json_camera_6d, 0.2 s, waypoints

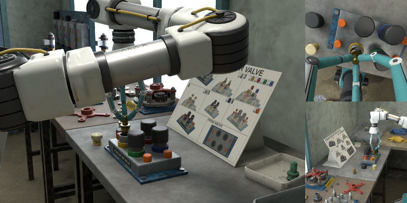R -75 40 1062, 0 97 26, 20 25 -95, 10, tips 0 -12 198, 9 5 198, -10 6 199. Camera 433, 0 -97 -25
{"arm": {"position": [-0.075, 0.040, 1.062], "rotation": [0.980, -0.055, 0.193, 0.201, 0.250, -0.947], "gripper": 0.010, "thumb": [0.000, -0.012, 0.198], "index": [0.009, 0.005, 0.198], "middle": [-0.010, 0.006, 0.199]}}

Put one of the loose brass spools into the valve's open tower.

{"arm": {"position": [-0.075, 0.051, 1.066], "rotation": [0.980, -0.055, 0.194, 0.201, 0.249, -0.947], "gripper": 0.006, "thumb": [0.000, 0.003, 0.192], "index": [-0.011, -0.007, 0.189], "middle": [0.010, -0.008, 0.190]}}
